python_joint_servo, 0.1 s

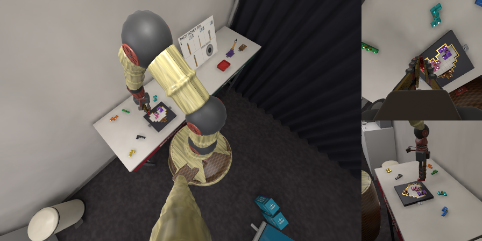R joints -6 9 37 107 0 27 41, 486 49 79, 0 0 -100, -58 -82 0, 11. Torso joints 246. Camera 18 153 892, 26 -25 -93, -69 -73 0
arm.servo_j([-0.106, 0.160, 0.638, 1.859, 0.000, 0.480, 0.723])
arm.gripper.move(0.011)
torso.move(0.246)

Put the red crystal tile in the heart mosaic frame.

arm.servo_j([-0.097, 0.124, 0.653, 1.906, -0.002, 0.455, 0.436])
arm.gripper.move(0.000)
